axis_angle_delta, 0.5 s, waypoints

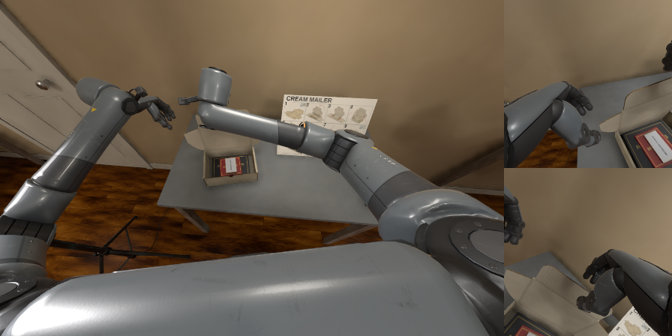R 639 62 1121, 20 1 -98, 98 2 20, 35, tips 17 21 123, 26 73 124, 6 73 124, -15 73 121. L 638 255 1077, -6 -39 -92, -99 -7 9, 42, tips 17 -17 124, 26 -75 125, 6 -75 125, -15 -76 121. Base. Head -6 58. Camera 119 -7 1524, 53 -5 -85, -10 -99 0

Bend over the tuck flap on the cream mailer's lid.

right position: 1.2 0.0 -1.2; gripper: 3.2; thumb: 0.0 0.2 0.0; index: 0.0 -0.1 0.0; middle: 0.0 -0.2 0.0; ring: 0.0 -0.2 0.0
left position: 2.2 0.0 -3.9; rotation: -0.57 -0.59 -0.57 5.4; gripper: 3.6; thumb: 0.0 -0.4 -0.1; index: 0.0 0.2 -0.1; middle: 0.0 0.2 0.0; ring: 0.0 0.3 0.0
base: 0.0 0.0 0.0
